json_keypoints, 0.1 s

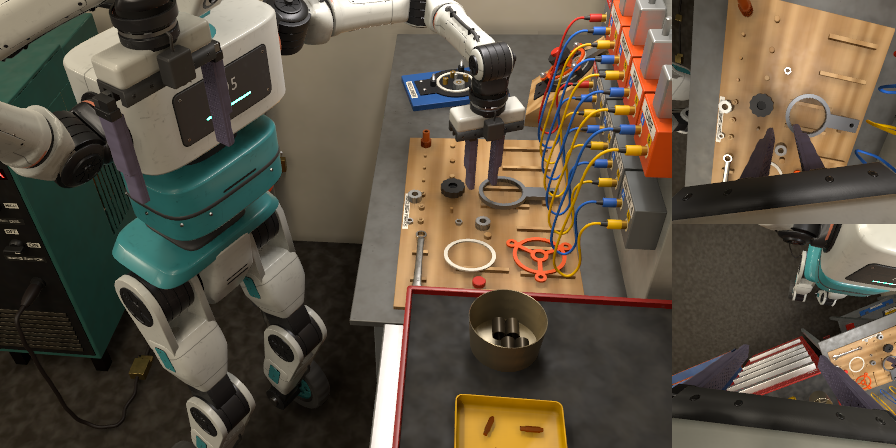R 330 -230 450, 0 0 -100, 0 100 0, 128. L 422 365 78, 0 0 -100, 62 79 0, 35. Base. Camera 944 -629 954, -51 55 -66, 77 63 -7
{"right": {"points": [329.9, -230.0, 570.0, 329.9, -304.2, 450.1, 329.9, -156.2, 449.9]}, "left": {"points": [422.2, 364.5, 197.6, 439.2, 386.4, 77.7, 405.2, 343.2, 77.5]}, "base": [0.0, 0.0, 0.000]}

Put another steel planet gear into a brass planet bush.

{"right": {"points": [330.0, -230.1, 570.1, 329.9, -304.1, 450.1, 329.9, -156.1, 450.0]}, "left": {"points": [447.5, 329.8, 184.9, 465.0, 351.5, 65.0, 430.9, 308.3, 64.8]}}
